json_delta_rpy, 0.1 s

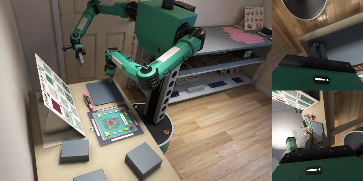R 487 -282 944, 29 85 -44, -15 -41 -90, 31. L 384 -95 874, 0 0 -100, 75 66 0, 11. Base. Camera 1092 727 1666, -61 -50 -62, -71 69 14

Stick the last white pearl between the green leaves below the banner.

{"left": {"position": {"x": -0.1, "y": 0.3, "z": 4.2}, "grip": 0.07}}
